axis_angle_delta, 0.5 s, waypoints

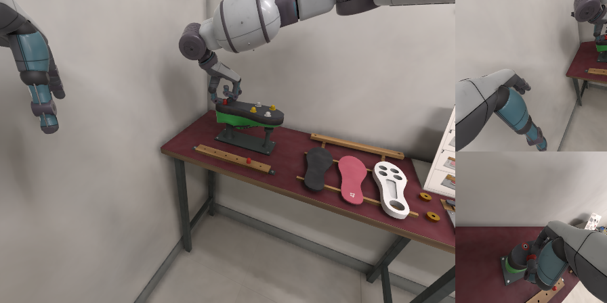R 773 -214 159, -1 0 -100, -16 -99 0, 5, tips 25 40 133, 27 75 135, 9 55 79. L 537 270 335, 0 0 -100, -100 0 0, 119, tips 21 13 152, 30 -130 154, 6 -130 154. Base. Camera 86 195 497, 69 -43 -58, -50 -86 4

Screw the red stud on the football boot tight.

right position: 0.3 -0.5 0.1; rotation: 0.01 0.00 1.00 68.0; gripper: 0.8; thumb: -0.1 -0.3 0.0; index: 0.0 0.2 0.0; middle: 0.0 -0.1 0.0
left position: 0.0 -0.1 0.1; rotation: 0.76 -0.64 0.05 0.1
base: 0.0 0.0 0.0
